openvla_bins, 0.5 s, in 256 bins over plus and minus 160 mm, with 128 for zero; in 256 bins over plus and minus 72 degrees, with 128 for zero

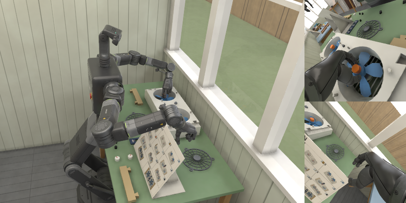R 154 190 1310, -6 84 54, 85 -24 47, 47, tips 15 16 124, 24 77 126, 6 77 125, -10 40 66, -22 39 59. L 98 -53 2145, -7 83 55, 17 -54 83, 36, tips 14 -21 124, 23 -73 126, 6 -73 125, -10 -40 58, -22 -41 53. Base. Camera 2006, 6 -84 -54

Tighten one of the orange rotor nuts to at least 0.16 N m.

127 128 128 128 128 128 125 128 128 128 128 128 128 128 128 128 128 128 128 128 128 128 127 128 128 134 52 79 98 128 128 128 128 128 128 128 128 128 128 127 131 129 130 131 128 128 128
